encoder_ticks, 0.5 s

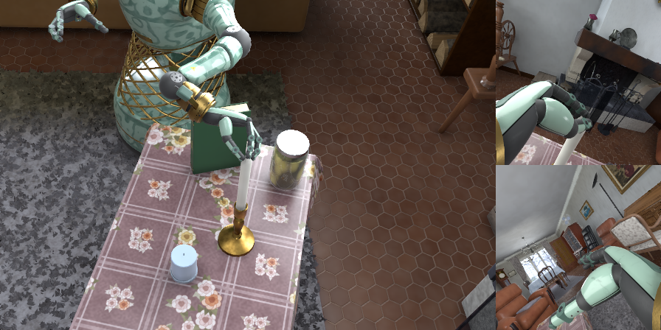R joints 137 15 61 129 10 72 29, 405 76 720, 42 91 -2, 89 -40 23, 81, tips 13 -10 103, 18 89 104, 3 90 105. L joints 117 51 66 63 -147 -102 165, 456 529 677, 57 73 -37, 79 -61 1, 5, tips 14 -30 104, 18 -42 104, 4 -54 106. Torso joints 196. Camera 1057 826 1496, -56 -27 -78, -53 85 9
3604,2223,2747,3521,2165,2872,2375,81,13,-10,103,18,89,104,3,90,105,3379,2627,2797,2767,375,891,3928,5,14,-30,104,18,-42,104,4,-54,106,196

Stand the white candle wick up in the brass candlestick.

3606,2223,2748,3522,2167,2873,2374,81,13,-10,103,18,89,104,3,90,105,3418,2665,2794,2894,378,806,3953,53,13,-5,104,18,-79,103,3,-80,105,196
